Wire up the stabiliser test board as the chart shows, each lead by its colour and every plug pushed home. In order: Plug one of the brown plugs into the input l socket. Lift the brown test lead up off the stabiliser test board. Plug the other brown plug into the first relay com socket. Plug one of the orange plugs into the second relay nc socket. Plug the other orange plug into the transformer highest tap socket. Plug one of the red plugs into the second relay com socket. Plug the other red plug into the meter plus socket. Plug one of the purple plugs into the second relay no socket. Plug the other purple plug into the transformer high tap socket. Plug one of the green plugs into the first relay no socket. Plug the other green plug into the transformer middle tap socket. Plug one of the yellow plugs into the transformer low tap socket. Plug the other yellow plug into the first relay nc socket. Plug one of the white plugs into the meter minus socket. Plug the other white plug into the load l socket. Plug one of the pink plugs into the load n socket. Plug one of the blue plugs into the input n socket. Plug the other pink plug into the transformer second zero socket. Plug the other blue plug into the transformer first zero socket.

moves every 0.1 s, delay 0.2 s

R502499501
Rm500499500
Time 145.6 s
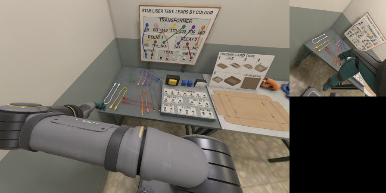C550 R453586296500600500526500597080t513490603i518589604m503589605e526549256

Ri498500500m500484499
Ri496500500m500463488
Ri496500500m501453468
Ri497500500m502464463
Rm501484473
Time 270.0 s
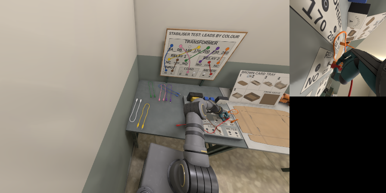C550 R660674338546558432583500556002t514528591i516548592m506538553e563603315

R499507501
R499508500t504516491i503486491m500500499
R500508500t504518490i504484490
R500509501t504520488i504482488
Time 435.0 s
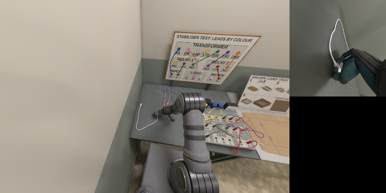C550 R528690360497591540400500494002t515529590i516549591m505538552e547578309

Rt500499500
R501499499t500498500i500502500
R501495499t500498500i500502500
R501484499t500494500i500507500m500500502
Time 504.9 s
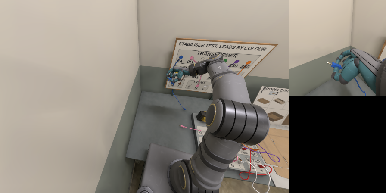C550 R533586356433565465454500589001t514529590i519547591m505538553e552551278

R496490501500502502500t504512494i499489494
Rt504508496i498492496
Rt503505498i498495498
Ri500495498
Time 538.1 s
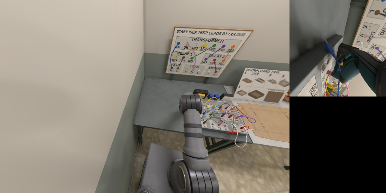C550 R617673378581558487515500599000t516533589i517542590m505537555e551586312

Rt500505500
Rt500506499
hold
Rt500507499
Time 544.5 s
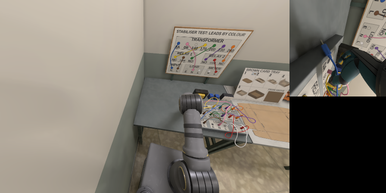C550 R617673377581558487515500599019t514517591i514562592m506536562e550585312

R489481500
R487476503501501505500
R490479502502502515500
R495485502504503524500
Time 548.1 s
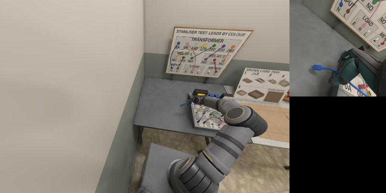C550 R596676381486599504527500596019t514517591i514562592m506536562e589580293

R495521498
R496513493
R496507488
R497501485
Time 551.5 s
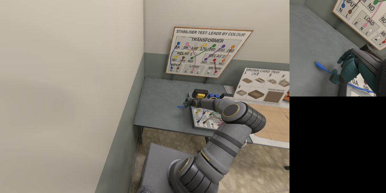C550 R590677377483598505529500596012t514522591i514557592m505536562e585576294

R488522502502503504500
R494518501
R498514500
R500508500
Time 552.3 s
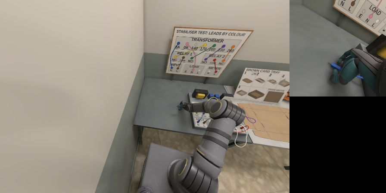C550 R582690378474596510536500593012t514522591i514557592m505536562e582584301

Rt500503500i500497500
Rt501505500i501495500
hold
Rt500499500i501495500
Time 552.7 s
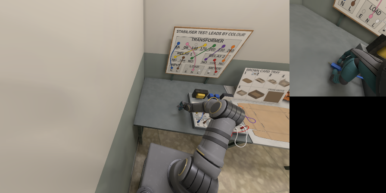C550 R582690379474596510536500593012t514522591i514557592m505536562e581584301

Ri500495500
Ri500495500
Ri500495500
Rt500499500i501495500
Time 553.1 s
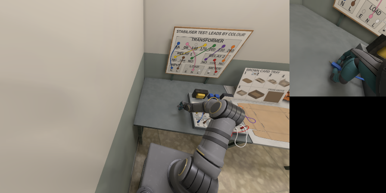C550 R582690379474596510536500593007t515524591i515551592m505536562e581584301

Ri501495500
Rt500503499i500498498
Rt501509497i501495496m500500498
Rt501513495i502492493m500500497
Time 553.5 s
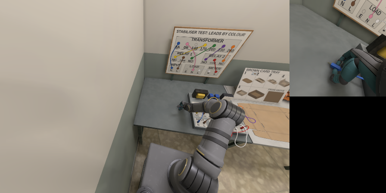C550 R582690379474596510536500593006t514522591i516545592m505536562e581584301

Rt501512495i502490494
Rt501512495i502490495m500500497
Rt501509496i501493497m500500497
Rt501509497i502492496
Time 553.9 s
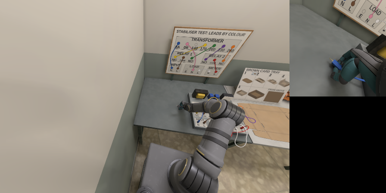C550 R582690379474596510536500593000t515530589i517540588m505537559e581584301

Rt501510496i502491495m500500497
Ri502492495
Rt500501501i500502500m500500501
Rt498487505i497520505m500499503
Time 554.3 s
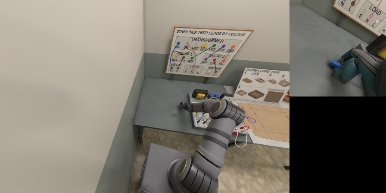C550 R582690379474596510536500593000t515531589i517540590m506537556e581584301

Rt498477504i497528504m500500506
Rt498478502i497524503
Rt499485500i498516500m500501504
Rt499490500i499508500
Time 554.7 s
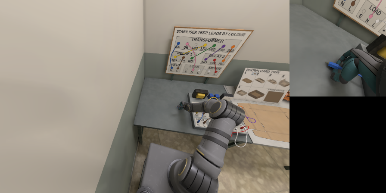C550 R582690379474596510536500593012t514521593i514556594m506536558e581584301

Rt500493500
hold
hold
hold
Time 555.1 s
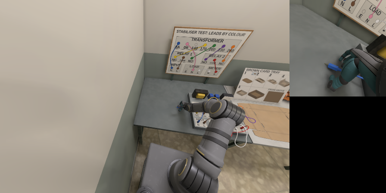C550 R582690379474596510536500593035t513506593i513571594m506537562e581584301

hold
R504488496t500505498i500497497
R508476492t500508497i500496497
R511467490t500508498i500496498
R510469490t500503500i500501500
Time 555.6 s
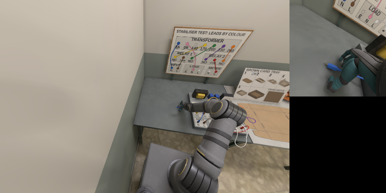C550 R583688378474596510536500593034t513506592i513570593m506537562e582583301

R507475493t500506499i501494499m500500499
R505483495t500502500i500498500m499500500
R503491497t500504499i501495499
Rt500499500i500501500m500500501
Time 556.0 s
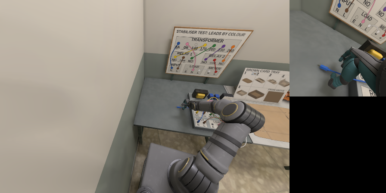C550 R586678375475596510536500593025t513514591i513566591m506537562e585575293

hold
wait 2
Rt501504500i501495500
hold
Ri500495500
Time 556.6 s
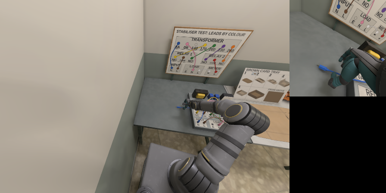C550 R586676374474596510536500593025t513513591i513566591m505537563e586574291

Rt500502500i500495500
Rt500502500
hold
Rt500503500
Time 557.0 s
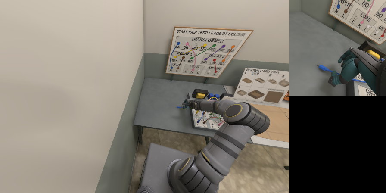C550 R587676374474596510536500593018t514517591i514560591m505537563e586574291

Rt500501499i500498499m500500499
Rt500504498i501494498m500500498
Rt500500499i500499500m500499500
Rt500504499i500497499m500500499
Rt500500501i499503501m500500501
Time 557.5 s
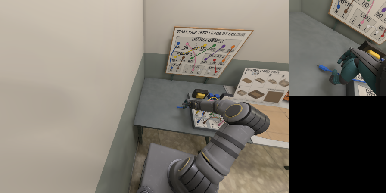C550 R587676374474596510536500593013t514521590i515555591m505537562e586574291

hold
hold
R494507503500499500500
R488514506500497501500
R484520508500496501500
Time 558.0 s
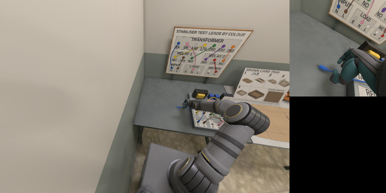C550 R586676374474596510536500593012t514522590i514557591m505537562e586574291

R485522507500495500500
R489521505
R493519502500498500500
R497516501e496510510
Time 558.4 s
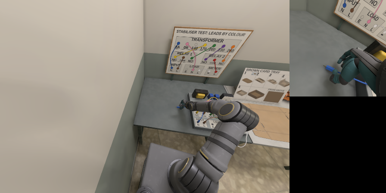C550 R581684377473596508532501595012t514522590i514557591m505537562e585579296

R499513500
R500508500
hold
hold
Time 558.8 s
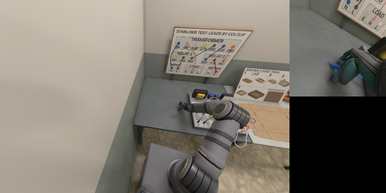C550 R580690377473596508530500595012t514522590i514557591m505537562e584583299

hold
hold
Rt500502500i500498500
Rt501505500i501495500
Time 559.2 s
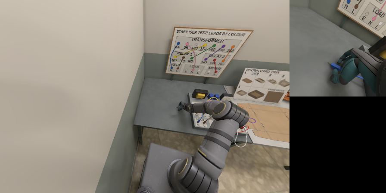C550 R580690377473596508531500595012t514522590i514557591m505537562e584584300

hold
Ri501495500
Ri500495500
Rt500501500
Ri500495500
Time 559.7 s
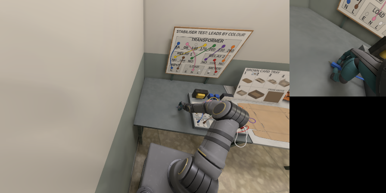C550 R580690377473596508531500595005t515526590i515552591m505537562e584583300

Rt500501499i501497499
Rt501506496i502494496m500500497
Rt501511494i502490493
Ri501491494
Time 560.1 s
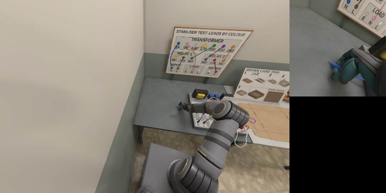C550 R580690377473596508531500595003t515526591i515548592m505537562e584583300

Rt501511495i501489494m500500497
Ri502489494
Rm500500497
Rt502511495m500500497
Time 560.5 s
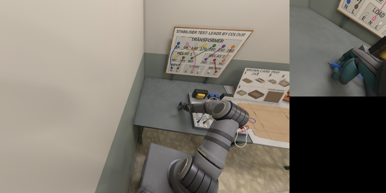C550 R580690377473596508531500595002t514528589i516548591m505537559e584583300

hold
hold
R500486500m500500498
R500471500500500499500
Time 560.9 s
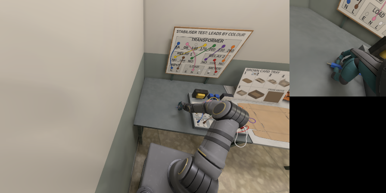C550 R580690377473596508531500595001t514528590i518547592m505537555e584583300

R500454501498499494500
R499444502496498489500
R499435505494497482500
R501428506493497477500
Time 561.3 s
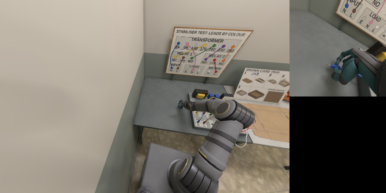C550 R580681377475597508530500595001t514528590i518547592m505537553e582577297

R507426505492497473500t503512495m500501499
R514427504492497470500
R525432503491496468500e475482486
R536439502491496467500
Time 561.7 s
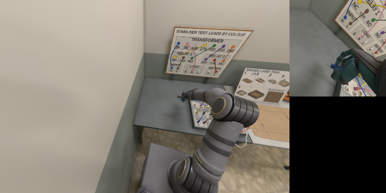C550 R581657379501600500527500596001t514528590i518547592m505537553e567562291

R550462500492496466500
R557489499493496467500
R556521498493496468500t503511493i499489492
R550544498494496470500e491528536
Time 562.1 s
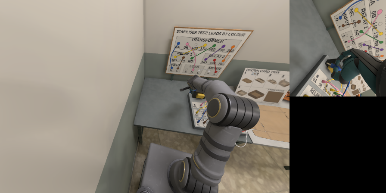C550 R594635379540591491522500598001t515528591i518547592m505538552e559557288

R536559499495496473500e490536540
R523562499496496478500
R510559500497497484500
R504552500499498490500
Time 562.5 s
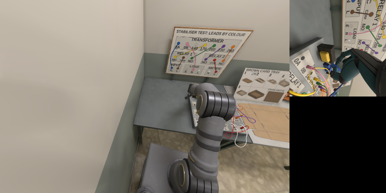C550 R614646378571569487518500598002t516528590i518547591m505538552e556565298

R501542500
R500532499
R500519499500500500500
hold
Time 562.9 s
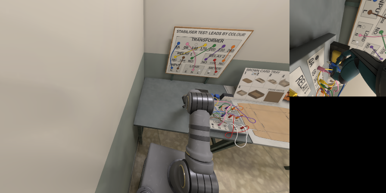C550 R617665378581557487515500599002t516528590i518547591m505538552e555578308

hold
hold
R504502501
R508504502
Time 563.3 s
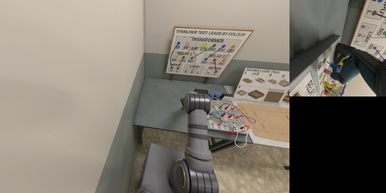C550 R617670378581557487515500599002t516528590i518547591m505538552e555582310

R507505502
R503504501t503512494
R499503500
R498503499
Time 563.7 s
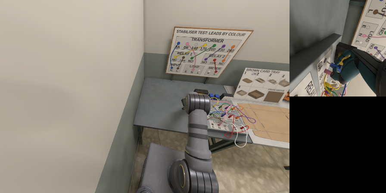C550 R618671378581557487515500599002t516528590i518547591m505538552e556583311

R498503499
R499503500
hold
hold
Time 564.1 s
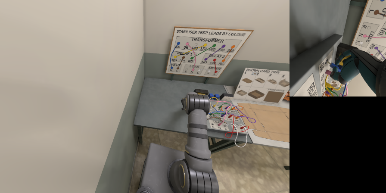C550 R618672378581557487515500599002t517528591i518547591m505538552e556584311

hold
hold
R500501499500500499500
R498501499500500496500
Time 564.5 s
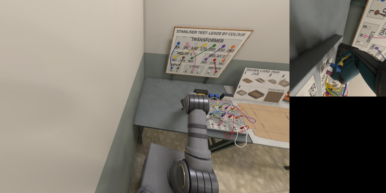C550 R618673379581557487515500599002t517528591i518547591m505538552e556584311

R497501499500500491500
R495501499500500486500
R495502499500500483500
R494503500500500482500
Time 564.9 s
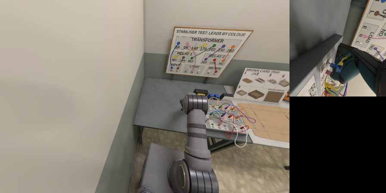C550 R617673379584553488515499599002t517528591i518547591m505538552e555585312

R495503500500500483500
R496503500500500484500
R497503499500500486500
R498503499500500489500
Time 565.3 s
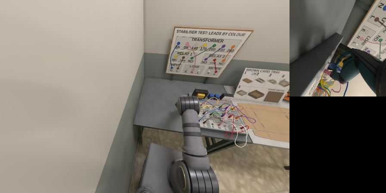C550 R616672379593535488515495599002t517527591i518547591m505538552e550592315

R499503500500500493500
R500502500
hold
Rt503513492i500490494
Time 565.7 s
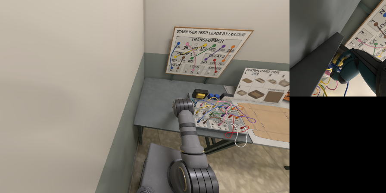C550 R615673378597521488514493599002t517527591i518547591m505538552e548598316

hold
Ri500491495
Ri501492496
hold
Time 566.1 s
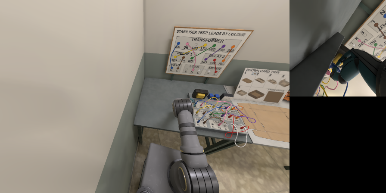C550 R615673378597520488514493599003t517527591i516547590m505538552e547599317

hold
hold
Rt501510495i501493497
Rt500503499i500497499
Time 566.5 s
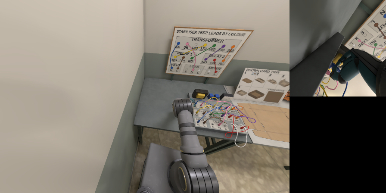C550 R615673378597520488514493599003t518527591i515547591m505538552e547599317

Rt500499500i500500499
Rt500498500i500501499
Rt500497500i499502499
Rt500497500i499503500
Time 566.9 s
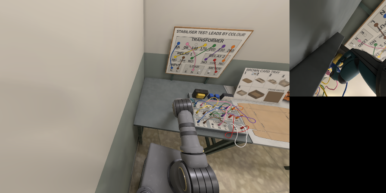C550 R614673378597520488514493599003t518527591i515547592m505538552e547599317

Rt498496500i499507500m500499504
Rt498498500m500498506
Rt497499500m500499506
Rm500500505
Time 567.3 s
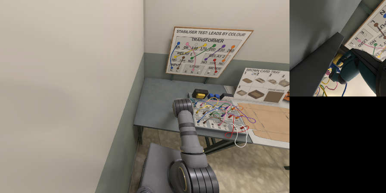C550 R615673378597520488514493599008t517524590i515551591m505537553e547599317

Rt499501500m500501504
R501500500500500505500m500500503
R501499500500500511500
R503499499500500515500
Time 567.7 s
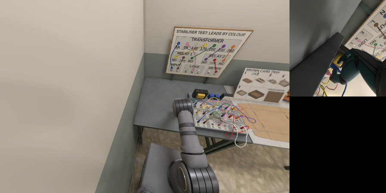C550 R615673378597520488514493599010t515523590i515555591m505536560e547599317

R505498499500500517500
R506499499500500518500
R506498500500500517500
R504499500500499512500
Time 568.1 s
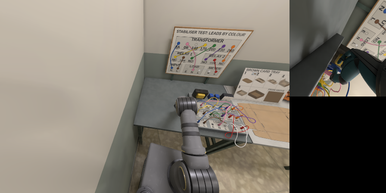C550 R615674378593535488515495599009t515523590i515555591m505536562e550593315

hold
hold
hold
hold
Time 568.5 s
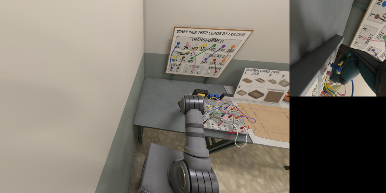C550 R616674378586549488515498599009t515523590i515555591m505536562e554587313

hold
R501500500
R502500500
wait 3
R500499499t500502500i500498501
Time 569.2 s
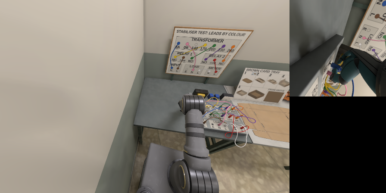C550 R617674378586550488515498599009t515523590i515555591m505536562e554587313

R500499498t500505500i501496501
Ri501495500
Ri501495500
Ri500495500
Rt500497500i500499500
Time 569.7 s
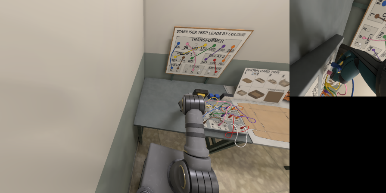C550 R617674378586550488515498599004t515527591i515552592m505536562e554587313

Rt500502498i500496497
Rt501507496i502493495m500500498
Rt501512494i502490494m500500497
R500500500t501512493i502489493
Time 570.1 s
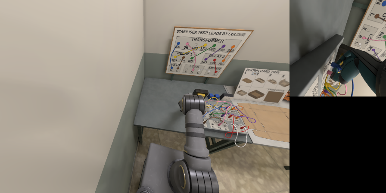C550 R617674378586550488515498599003t515526591i515549592m505536562e554587313

Rt502517490i503485490m500500497
R500501500i503484489
R500502500t502519489i503482488m500500497
R500504500
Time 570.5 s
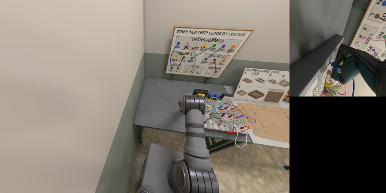C550 R617674378586550488515498599001t515528589i516548591m506536559e554587313

R500506500m500500497
R500507500
R500508499
R499508499i504482487m500501498
